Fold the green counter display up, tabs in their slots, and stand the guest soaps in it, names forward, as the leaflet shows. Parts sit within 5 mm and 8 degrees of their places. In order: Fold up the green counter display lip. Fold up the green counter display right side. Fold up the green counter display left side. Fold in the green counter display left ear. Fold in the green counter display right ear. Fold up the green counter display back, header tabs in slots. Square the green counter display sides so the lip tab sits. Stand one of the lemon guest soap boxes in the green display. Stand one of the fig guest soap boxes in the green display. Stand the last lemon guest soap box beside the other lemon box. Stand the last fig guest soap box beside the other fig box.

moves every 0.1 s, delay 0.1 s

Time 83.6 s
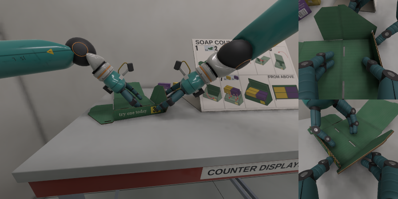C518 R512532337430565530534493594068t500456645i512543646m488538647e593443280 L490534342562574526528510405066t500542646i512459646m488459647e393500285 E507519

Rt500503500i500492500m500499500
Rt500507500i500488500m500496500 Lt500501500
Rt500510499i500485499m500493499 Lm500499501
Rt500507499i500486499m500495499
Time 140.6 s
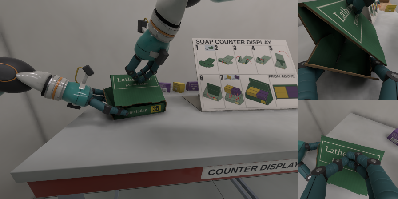C518 R492509333460568562580493560000t500492642i512504646m488504646e589462286 L474532331575548545548507413085t500556645i512454648m488454647e379519251 E507519

R510518481t500517491i500487493m500489494
R506511488t500527483i500479488m500480488
Rt500523485i500481489
R500501500t500514491i500487493m500489494
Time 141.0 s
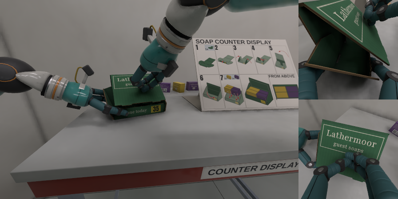C518 R495514327460568562580492559000t500501639i512500643m488501643e593466284 L474532331575548546548507413085t500556645i512454648m488454647e379519251 E507519

Rt500507497i500493497m500494498
Rt500501499i500498499m500499500 L500500500500500500500
Rt500495503i500503502m500504503
Rt500493503i500505502m500506503
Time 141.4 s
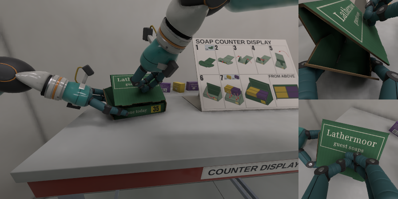C519 R495514327461568562580493559000t500499640i512501644m488502644e593466284 L474532331575548546548508413085t500556645i512454648m488454647e379519251 E507519

hold
Lt500479500i500505500m500527496
Lt500491501i500502500m500512500
R500501501t500497501 Lt500501500i500499500m500499500
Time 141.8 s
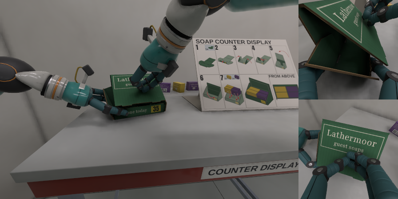C519 R495514327461568562580493559000t500494642i512505646m488504645e593466284 L474532331575548546548508413085t500557645i512454648m488454647e379519251 E507519

R499504504499500499500t500501499i500498499m500502501 Lt500501500
R498509509498500498500t500514492i500488494m500491495 Li500499500
R497514514t500525484i500480488m500481489
R496517517t500525484i500480488m500480489
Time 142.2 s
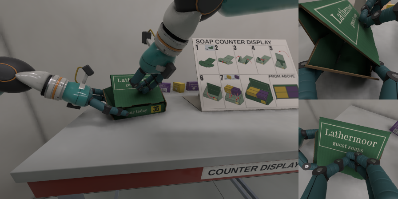C519 R495516329462570561580492559000t500497640i512502645m488503644e592467284 L474532331575548546548508413090t500559645i512452648m488452647e379519250 E507519

R496517517t500516491i500486493m500487494
R497514516501500501500t500508496i500493497m500493497 Lt500491500i500498498
R497513512502500501500t500502499i500498500m500498500 Lt500486501i500503499m500505500
R498512508t500497502i500503502m500502502 L500500500t500480500i500510499m500510500
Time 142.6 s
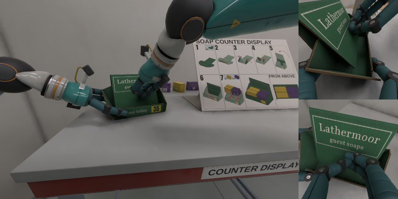C519 R493524336461569561580492560000t500500640i512501644m488501644e589472285 L474532331575548546548507413091t500557645i512447647m488450646e379519250 E507519

R499508504t500493503i500505503m500505503 Lt500478500i500517500m500516500
Ri500505502 Lt500481500i500516500
Rm500504501 Lt500484500i500513500
Ri500505502 Lt500486500i500509500m500512500
